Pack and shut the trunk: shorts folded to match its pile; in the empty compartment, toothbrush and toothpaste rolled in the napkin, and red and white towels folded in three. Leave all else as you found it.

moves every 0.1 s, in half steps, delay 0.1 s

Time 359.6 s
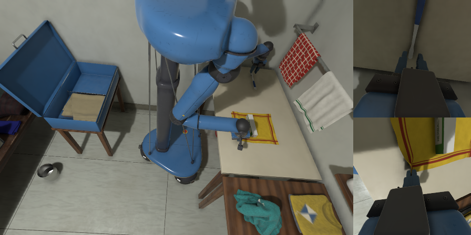C554 R621728380534592520594466497002e523681384 L682726537500600500400500504028e608668506

L501534502
L500520500
hold
hold
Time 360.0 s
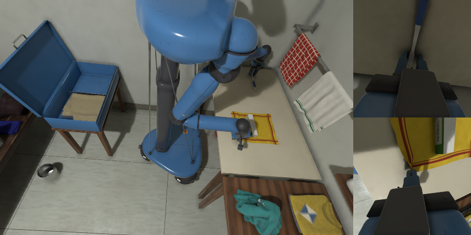C554 R621728380534592520594466497002e523681384 L682731537500600500400500504028e608668507

L498500501500500500492
hold
L500500500
L500498500500500500492
L500498500500500500492
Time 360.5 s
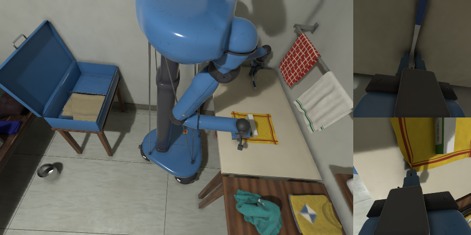C554 R621728380534592520594466497002e523681384 L682731538500600500400500504016e608668507

L500500500500500500493
L500500500500500500495
hold
L500500500500500500495
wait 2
L496472493
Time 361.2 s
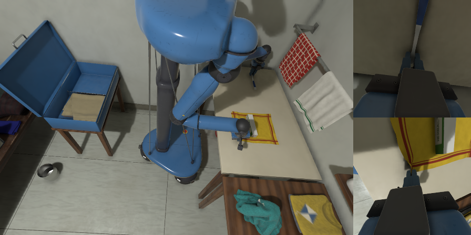C554 R621728380534592520594466497002e523681384 L682731538500600500400500504012e608668507

L493450481
L486460453
L480478428
L477488418
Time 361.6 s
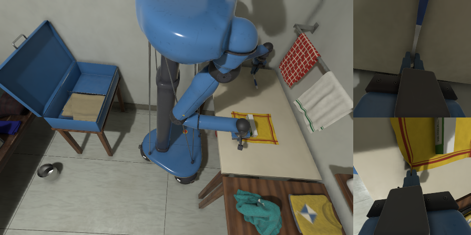C554 R621728380534592520594466497002e523681384 L680723530501600500400501504012e604672501

L476490416
L476490416
L479490417
L479488417
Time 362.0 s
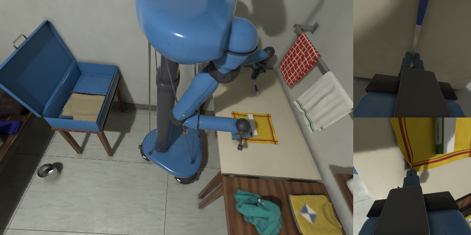C554 R621728380534592520594466497002e523681384 L675720512501600501400501504012e597677493

L477488418
L477490418
L479490417
L479488417
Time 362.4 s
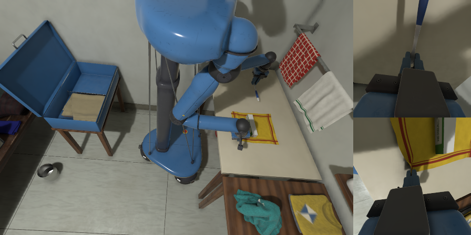C554 R621728380534592520594466497002e523681384 L670718493500600501400500504012e592680487

L476490416
L472494413
L471500410
L470502408
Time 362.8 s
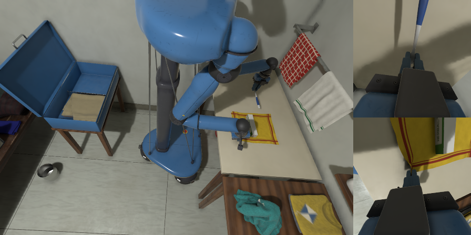C554 R621728380534592520594466497002e523681384 L664716474500600501400500504012e587681481

L469500406
L469500406
L469502406
L469502406
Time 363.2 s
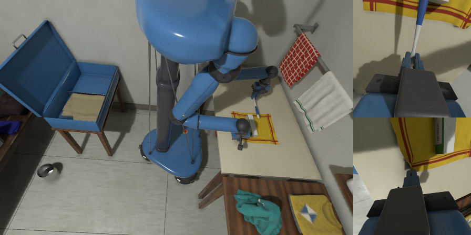C554 R621728380534592520594466497002e523681384 L657717453500600501400500504012e584682476

L471502411
L478504433
L487508455
L489508465
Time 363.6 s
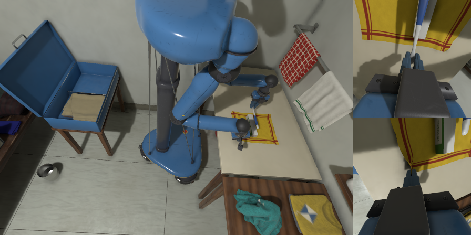C554 R621728380534592520594466497002e523681384 L651718436500600501400500504012e584681471

L490508467
L490508467
L488508468
L494504479
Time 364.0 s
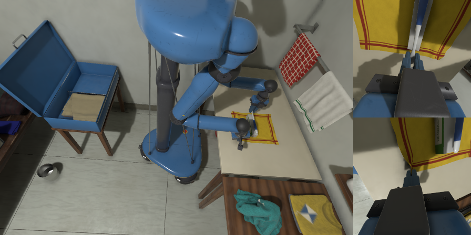C554 R621728380534592520594466497002e523681384 L649720428500600500400500504012e584681469

hold
hold
hold
hold
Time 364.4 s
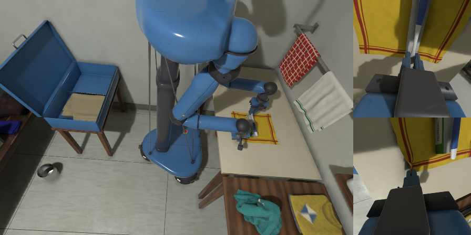C554 R621728380534592520594466497002e523681384 L649720426500600500400500504012e584681469

L500504500
L499508498
L498512496
L500510496
